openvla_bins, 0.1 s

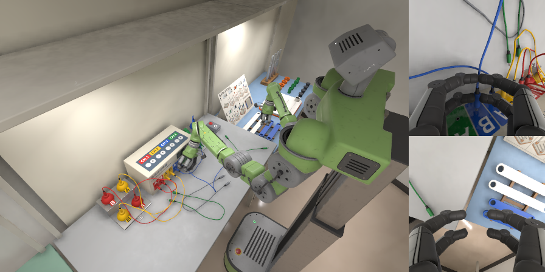R 404 -95 1408, -3 73 68, 18 -66 73, 33, tips 19 -24 130, 18 24 130, -18 24 130, -18 -25 131. L -106 190 1167, -31 91 28, -49 10 -87, 0, tips 19 8 130, 18 -4 131, -18 -9 129, -18 11 129. Base. Camera 977, 3 -73 -68

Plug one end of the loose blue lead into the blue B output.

128 128 128 128 128 128 66 128 128 128 128 128 128 128 128 128 128 128 128 125 127 129 128 128 128 0 128 128 128 128 128 128 128 128 128 128 128 128 128 128 128
